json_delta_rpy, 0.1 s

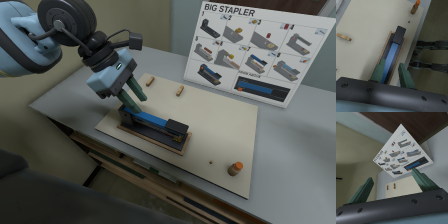R 531 -305 1139, 79 45 -42, 2 -70 -71, 97. L 437 164 949, 1 -45 -89, -100 -1 -1, 33. Base. Head 16 51. Camera 210 20 1232, 60 17 -78, 27 -96 0

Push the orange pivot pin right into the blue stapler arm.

{"right": {"position": {"x": 6.4, "y": -4.0, "z": -8.7}, "rotation": {"roll": 5.7, "pitch": 4.3, "yaw": -1.8}, "grip": 0.87}, "left": {"position": {"x": -0.8, "y": 21.9, "z": 2.5}, "rotation": {"roll": 0.0, "pitch": 0.0, "yaw": 5.9}}}
